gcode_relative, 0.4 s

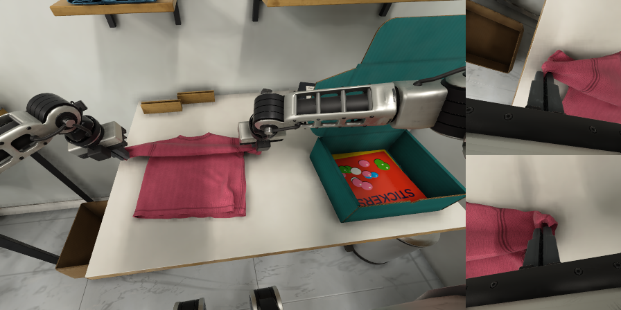R 509 -135 818, 45 -5 -89, -4 -100 4, 3. L 515 245 818, 30 -13 -95, 11 -98 17, 3. Base. Head -8 50. Camera 116 -11 1248, 64 -9 -77, -14 -99 0

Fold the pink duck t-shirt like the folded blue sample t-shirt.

T1 G91 G1 X-9.3 Y0.7 Z-7.7 A0.4 B1.8 C0.2 S0.0
T2 G91 G1 X-7.0 Y0.1 Z-8.2 A-0.1 B2.0 C0.0 S0.0
